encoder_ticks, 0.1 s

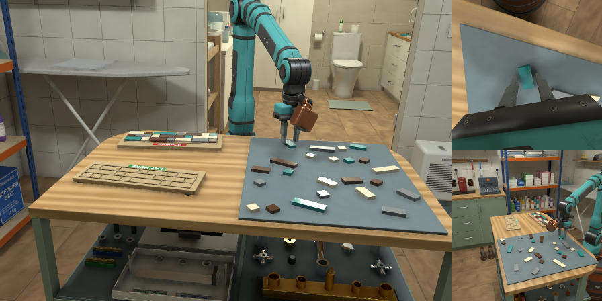R joints -1 -6 117 0 69 -6, 576 6 33, 0 0 -100, -12 99 0, 36. Camera 1756 -537 492, -90 25 -37, 26 97 2
2040,1983,3380,2046,2828,1976,36

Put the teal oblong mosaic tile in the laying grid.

2039,1985,3387,2046,2817,1979,36
